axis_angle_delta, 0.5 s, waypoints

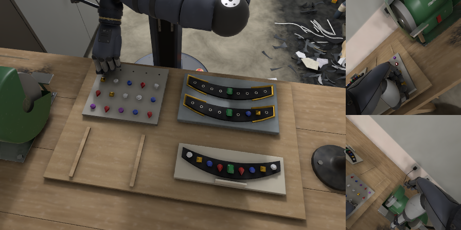R 452 -292 343, 0 0 -100, 100 0 0, 96, tips 15 -12 123, 21 106 124, 4 106 125, -13 107 122, -28 104 102. L 379 -166 23, 4 -1 -100, -98 21 -4, 1, tips 18 -34 106, 19 -57 107, 6 -44 72, -10 -40 64, -21 -39 58. Camera 863 32 585, -50 0 -87, 0 100 0

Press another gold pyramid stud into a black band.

right position: 0.0 0.0 0.0
left position: 1.1 2.1 3.3; rotation: 0.03 -0.04 1.00 0.7; gripper: 0.0; thumb: 0.0 -0.5 -0.2; index: 0.1 0.6 -0.2; middle: 0.0 0.0 -0.6; ring: 0.0 0.0 -0.6; little: 0.1 -0.1 -0.4
